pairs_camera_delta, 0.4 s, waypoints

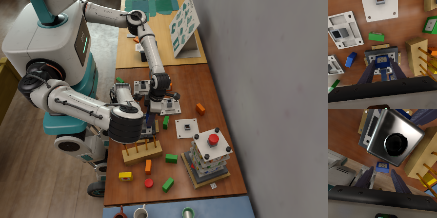R -218 103 1017, -21 67 71, 42 72 -56, 65. L -73 48 1041, -24 61 76, 8 79 -61, 51. Base. Camera 931, -1 -61 -79

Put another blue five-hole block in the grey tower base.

R: position x=+1 y=+14 z=+18 rotation rx=-0.1 ry=+0.1 rz=-0.1 | L: position x=+1 y=+8 z=+11 rotation rx=-0.2 ry=+0.1 rz=+0.1 grip=-6 | base forward=+0 left=+0 turn_left=+0.0
